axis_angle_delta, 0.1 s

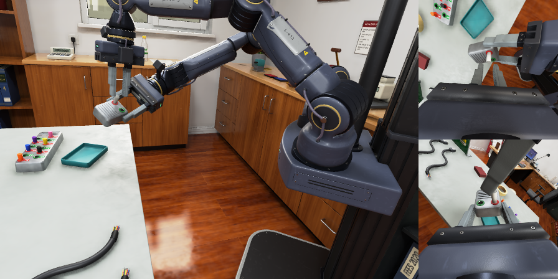R 619 326 163, 32 87 -36, 84 -10 53, 59. L 601 343 221, 1 12 -99, -51 -85 -11, 22. Camera 149 883 396, 30 -87 -40, -93 -36 9

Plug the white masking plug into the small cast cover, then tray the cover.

right position: 0.0 0.0 0.0; rotation: 0.99 -0.17 0.03 0.1; gripper: 4.9
left position: -0.1 0.0 0.0; rotation: -0.87 0.47 0.17 0.1; gripper: 0.7
